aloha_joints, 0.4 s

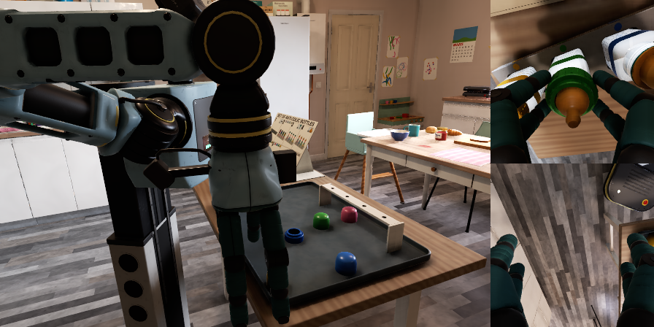R joints 46 124 -38 123 -64 88 80, 291 -448 294, 0 0 -100, -34 94 -1, 112, tips 19 -66 131, 19 66 131, -19 66 131, -19 -66 131. L joints 93 119 -105 51 -83 79 -139, 47 777 114, 0 0 -100, 33 -94 0, 42, tips 19 29 131, 19 -30 131, -19 -30 131, -19 29 131. Torso joints 733. Base. Camera 348 -717 492, -19 94 -29, 98 18 -5
[1.626, 2.079, -1.837, 0.898, -1.452, 1.383, -2.426, 0.38, 0.019, 0.029, 0.131, 0.019, -0.030, 0.131, -0.019, -0.030, 0.131, -0.019, 0.029, 0.131, 0.807, 2.160, -0.671, 2.151, -1.124, 1.532, 1.392, 1.00, 0.019, -0.066, 0.131, 0.019, 0.066, 0.131, -0.019, 0.066, 0.131, -0.019, -0.066, 0.131, 0.733, 0.000, 0.000, 0.000]

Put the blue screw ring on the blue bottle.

[1.628, 2.078, -1.838, 0.895, -1.450, 1.384, -2.430, 0.48, 0.019, 0.035, 0.131, 0.019, -0.035, 0.131, -0.019, -0.035, 0.131, -0.019, 0.036, 0.131, 0.808, 2.161, -0.671, 2.151, -1.124, 1.532, 1.392, 1.00, 0.019, -0.066, 0.131, 0.019, 0.066, 0.131, -0.019, 0.066, 0.131, -0.019, -0.066, 0.131, 0.733, 0.000, 0.000, 0.000]
